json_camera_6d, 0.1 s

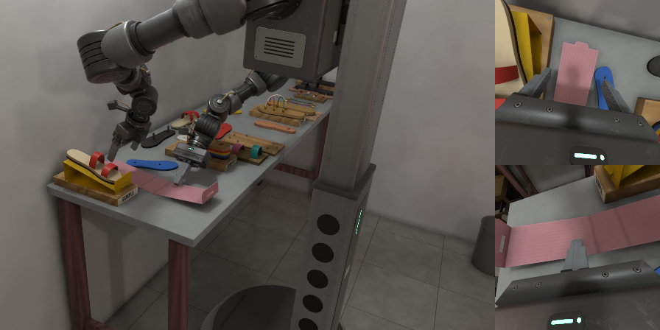R -216 50 1372, -41 83 -37, -88 -27 39, 0. L -391 -42 1391, -46 69 56, 46 -35 81, 95. Base. Camera 690, 8 -89 -44
{"right": {"position": [-0.216, 0.050, 1.372], "rotation": [-0.225, -0.485, -0.845, -0.882, -0.267, 0.388], "gripper": 0.000}, "left": {"position": [-0.391, -0.042, 1.391], "rotation": [-0.759, -0.632, 0.154, 0.460, -0.354, 0.814], "gripper": 0.095}, "base": [0.000, 0.000, 0.000]}

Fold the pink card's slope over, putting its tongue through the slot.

{"right": {"position": [-0.217, 0.062, 1.379], "rotation": [-0.225, -0.485, -0.845, -0.881, -0.269, 0.389], "gripper": 0.000}, "left": {"position": [-0.428, -0.060, 1.405], "rotation": [-0.732, -0.671, 0.119, 0.460, -0.357, 0.813], "gripper": 0.095}, "base": [0.000, 0.000, 0.000]}
